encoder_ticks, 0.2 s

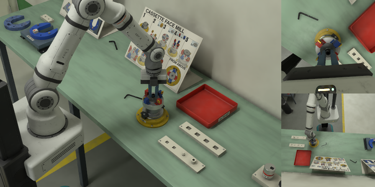R joints 27 27 115 -2 37 115, 478 -222 138, 0 -2 -100, 63 -77 2, 15. Torso joints 539. Camera -615 -1025 1255, 60 48 -64, 63 -78 1
2360,2351,3361,2030,2473,3352,15,539

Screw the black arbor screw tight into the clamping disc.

2358,2351,3363,2041,2472,3721,0,539
